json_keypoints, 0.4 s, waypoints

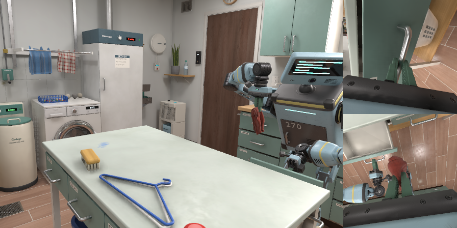R 488 -85 1083, -1 -1 -100, 0 -100 1, 8. L 475 99 757, 86 1 -51, -51 -1 -86, 12. Base. Camera 1658 602 1300, -63 -75 -20, -77 64 3
{"right": {"points": [488.9, -84.4, 1203.4, 487.5, -71.2, 1083.3, 487.6, -99.4, 1083.5]}, "left": {"points": [371.6, 97.5, 817.8, 466.7, 99.0, 743.0, 482.9, 99.2, 770.2]}, "base": [0.0, 0.0, 0.000]}

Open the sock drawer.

{"right": {"points": [486.8, -84.2, 1204.4, 485.6, -70.7, 1084.3, 485.6, -99.4, 1084.5]}, "left": {"points": [359.6, 97.8, 821.3, 457.3, 99.4, 751.0, 467.6, 99.3, 768.2]}}
